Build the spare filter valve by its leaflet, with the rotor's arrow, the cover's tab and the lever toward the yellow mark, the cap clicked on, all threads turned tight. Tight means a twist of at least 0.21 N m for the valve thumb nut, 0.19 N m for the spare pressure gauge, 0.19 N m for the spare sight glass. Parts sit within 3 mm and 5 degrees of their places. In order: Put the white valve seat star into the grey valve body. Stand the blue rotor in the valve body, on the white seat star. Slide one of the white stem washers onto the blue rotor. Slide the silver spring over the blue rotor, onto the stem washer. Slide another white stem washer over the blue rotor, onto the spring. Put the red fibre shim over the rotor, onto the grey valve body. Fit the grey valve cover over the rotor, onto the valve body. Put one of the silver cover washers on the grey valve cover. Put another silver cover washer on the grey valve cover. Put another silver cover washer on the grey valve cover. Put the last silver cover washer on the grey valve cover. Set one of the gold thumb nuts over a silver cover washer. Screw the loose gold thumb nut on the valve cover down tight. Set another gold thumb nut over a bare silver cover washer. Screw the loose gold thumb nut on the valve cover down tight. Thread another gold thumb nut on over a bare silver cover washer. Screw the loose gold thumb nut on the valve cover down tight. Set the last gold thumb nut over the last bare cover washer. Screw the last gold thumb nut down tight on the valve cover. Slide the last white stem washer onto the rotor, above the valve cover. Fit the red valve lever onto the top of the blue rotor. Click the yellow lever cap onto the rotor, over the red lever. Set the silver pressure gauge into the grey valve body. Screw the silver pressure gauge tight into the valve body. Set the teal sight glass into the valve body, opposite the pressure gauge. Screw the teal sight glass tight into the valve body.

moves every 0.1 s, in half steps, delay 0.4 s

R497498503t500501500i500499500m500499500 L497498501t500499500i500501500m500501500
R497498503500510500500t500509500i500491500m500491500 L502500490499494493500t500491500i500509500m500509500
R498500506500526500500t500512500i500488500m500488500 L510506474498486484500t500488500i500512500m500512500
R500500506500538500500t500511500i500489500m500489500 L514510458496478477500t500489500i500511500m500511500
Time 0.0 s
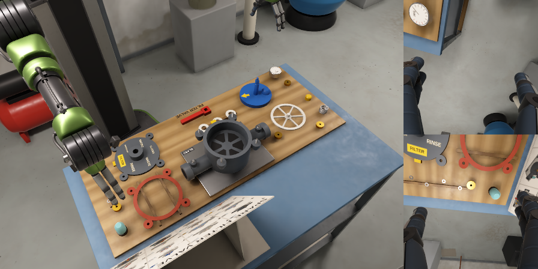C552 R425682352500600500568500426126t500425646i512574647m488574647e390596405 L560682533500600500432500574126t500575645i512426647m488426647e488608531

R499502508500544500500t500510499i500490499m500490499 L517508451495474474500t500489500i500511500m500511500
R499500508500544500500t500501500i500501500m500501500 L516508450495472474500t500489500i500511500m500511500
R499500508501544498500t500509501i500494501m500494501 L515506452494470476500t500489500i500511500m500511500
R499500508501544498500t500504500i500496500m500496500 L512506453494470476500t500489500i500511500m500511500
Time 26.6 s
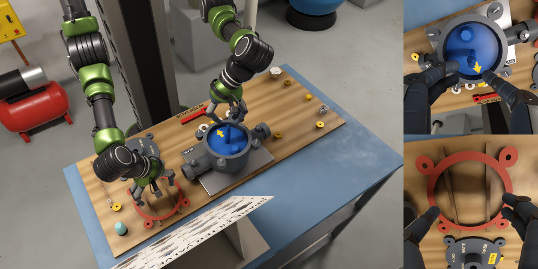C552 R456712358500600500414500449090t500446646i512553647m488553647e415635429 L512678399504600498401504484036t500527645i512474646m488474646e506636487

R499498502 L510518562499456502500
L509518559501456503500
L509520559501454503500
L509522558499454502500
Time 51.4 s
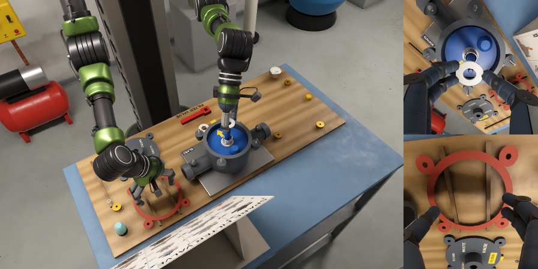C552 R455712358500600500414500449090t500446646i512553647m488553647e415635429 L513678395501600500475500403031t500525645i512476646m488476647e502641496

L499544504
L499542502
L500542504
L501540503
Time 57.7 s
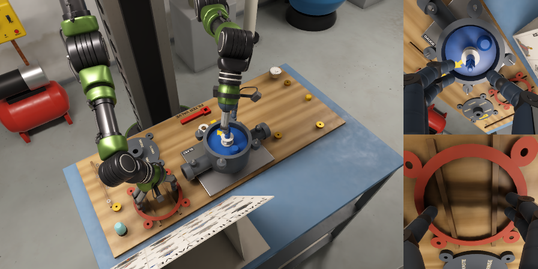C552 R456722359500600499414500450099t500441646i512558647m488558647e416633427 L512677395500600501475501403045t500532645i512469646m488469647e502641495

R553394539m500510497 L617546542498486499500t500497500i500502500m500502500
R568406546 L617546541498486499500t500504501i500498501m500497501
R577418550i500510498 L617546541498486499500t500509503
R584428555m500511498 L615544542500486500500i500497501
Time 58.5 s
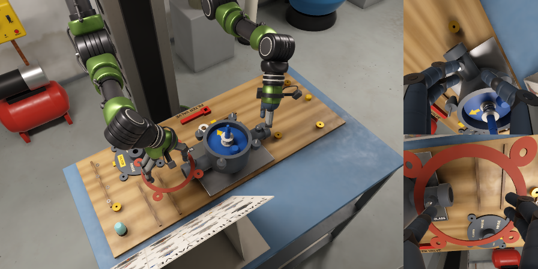C552 R469690367500600499414500449099t500441646i512557647m488557647e417639438 L546691406500600500489500401032t500525645i512475646m488476646e510642502

R594454561m500511498 L615544542498486499500
R597470565t500486497 L615546542500486500500
R597490565m500512498 L611546540501486498500
R585528558i500511498 L596542534499488497500
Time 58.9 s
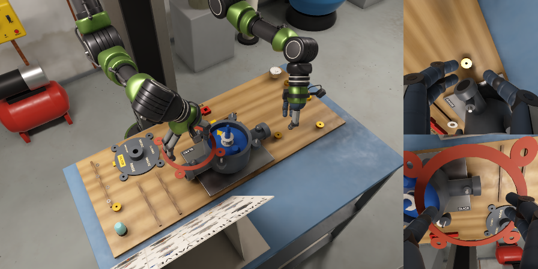C552 R485679378500600500414500450099t500442646i512558647m488558646e423639441 L568699414500600500497500400035t500527646i512474646m488475646e517641502

R566564546t500486496 L577538529499490497500
R538582528t500485496m500512497 L546524519
R516580515 L518508509501496498500
R502552505m500512497
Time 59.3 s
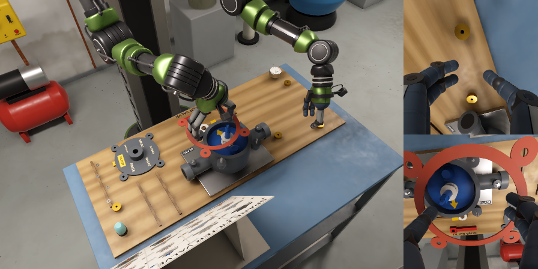C552 R503673390500600500414500450099t500441646i512558647m488558647e431637443 L589708421499600500506500400036t500527646i512474646m488475646e528636499

Rt500484496
R497504501i500512497
R497500501
Rm500513497
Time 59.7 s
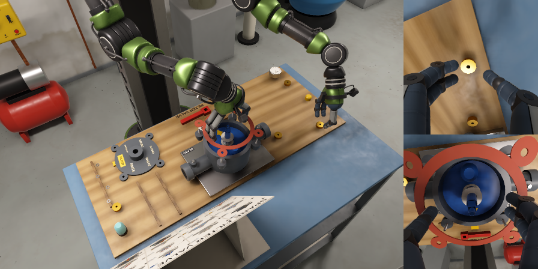C552 R513685396500600500414500449099t500442646i512558647m488558647e434637445 L600714425500600500511500401036t500527646i512474646m488475646e535632497

Rt500483495m500513496
hold
R496498500m500514496 L496496499
R496498499t500483495
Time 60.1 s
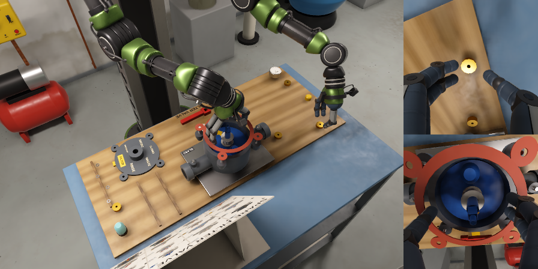C552 R513689396500600500414500449099t500441646i512558647m488558647e433637445 L599714425500600500511500401036t500527646i512474646m488475646e535633497

Ri500513496 L496496499
Rt500482495
R497498501i500514496m500515496
hold
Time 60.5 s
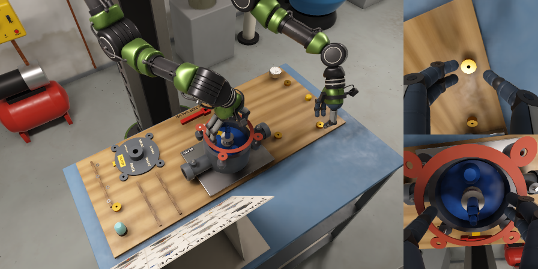C552 R513689396500600500414500449099t500441646i512558647m488558647e433637445 L599714425500600500511500401036t500527646i512474646m488475646e535633497

hold
R495508502499500502500
R493516501497500501500t500481495i500515497m500516496
R493522501
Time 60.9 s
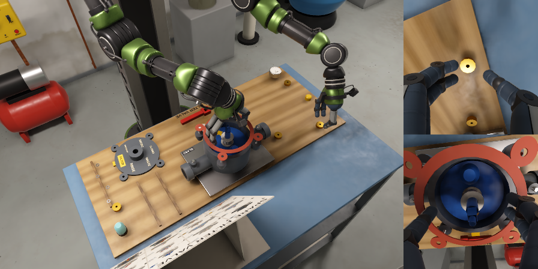C552 R513689395500600500414500450099t500441646i512558646m488558647e433637445 L599714424500600500511500401036t500527646i512474646m488475646e535632497

R496522500
R497522501t500481494
R497520501i500516496m500517496
R497514501
Rt500480494
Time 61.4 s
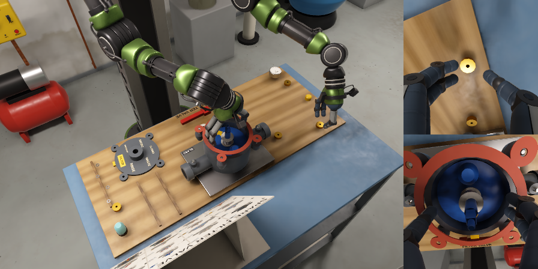C552 R512691396500600499414499450099t500441646i512558647m488558647e433638446 L599713424500600500511500401036t500527646i512474646m488475646e535632497

hold
Rm500517496
Rt500479493
Rt500492497i500505498m500505498
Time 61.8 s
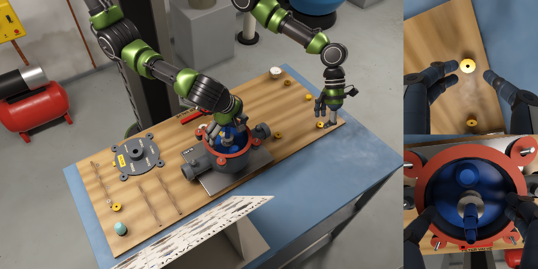C552 R512695396500600499414499450100t500441646i512558647m488558647e433638446 L599714424500600500511500401036t500527646i512474646m488475646e535632497

Rt500502500i500498500m500498500
Rt500518501i500487501m500486501
Rt500531499i500476500m500476500
hold
Rt500488499i500507499m500508499
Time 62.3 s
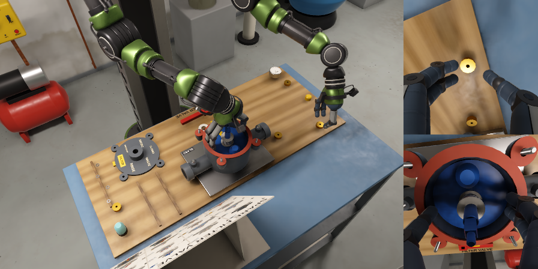C552 R512695395500600499414499450099t500441646i512558647m488558647e433638446 L599714424500600500511500401036t500527646i512474646m488475646e535632497

Rt500478500
hold
hold
hold
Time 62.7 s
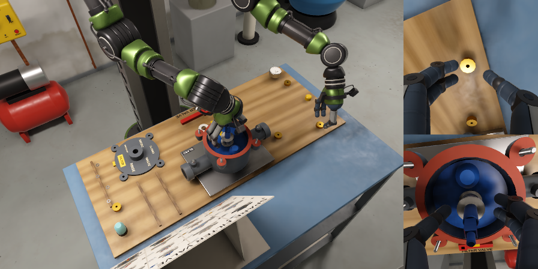C552 R512695395500600499414499450054t500467645i512538647m488538647e433638446 L599714424500600500511500401036t500527646i512474646m488475646e535632497

hold
R497494501
R497474501
R498450499
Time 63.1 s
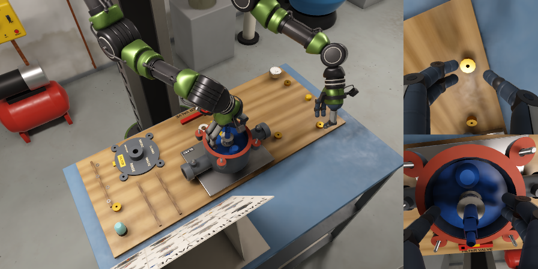C552 R512695395500600499414499450091t500445645i512553647m488553647e433638446 L599714424500600500511500401036t500527646i512474646m488475646e535632497

R498428499
R497420501
R497426501
R497440501
R497464501
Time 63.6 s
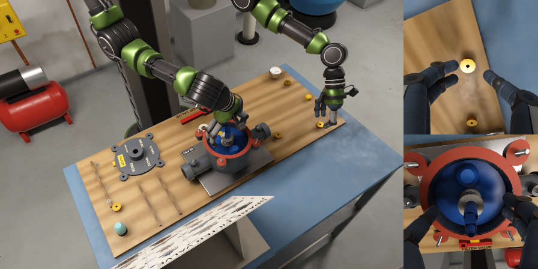C552 R512691395500600499414499449092t500445645i512553647m488554647e433638446 L599714424500600500511500401036t500527646i512474646m488475646e535632497

hold
hold
hold
hold
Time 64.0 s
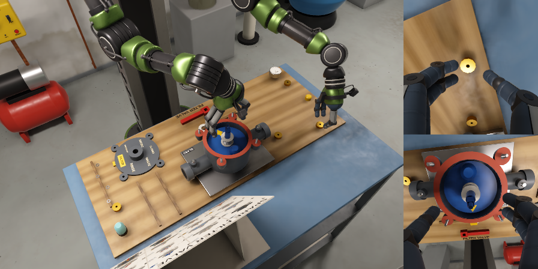C552 R512678395500600498414499450092t500445645i512553647m488554647e434637445 L599713424500600500511500401036t500527646i512474646m488475646e535632497

hold
R474504500500502500500t500492500i500508500m500508500
R449510499502504501500t500484500i500517500m500516500
R416516499501508503500t500485501i500514501m500514501
R397518500499510502500t500489500i500512500m500512500
R384522499499510502500t500495500
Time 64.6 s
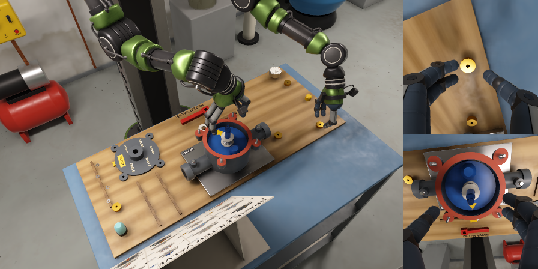C552 R512677395500600499414499450092t500445645i512553647m488554647e434637445 L599713424500600500511500401036t500527646i512474646m488475646e535632497

R378524498499510502500
R376526498500510504500t500499500
R376526498500512504500
R376526498500512504500
